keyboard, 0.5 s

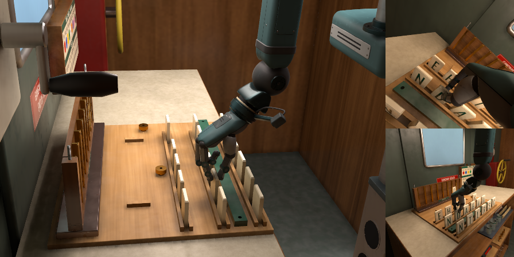R 62 522 865, 1 100 -7, -98 0 -18, 0, tips 15 35 124, 16 56 126, 7 44 74. Base. Camera 597, 1 43 90, 100 -3 0

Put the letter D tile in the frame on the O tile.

> r11 thumb 1 8 -2 index 1 -7 -3 middle 0 0 -3
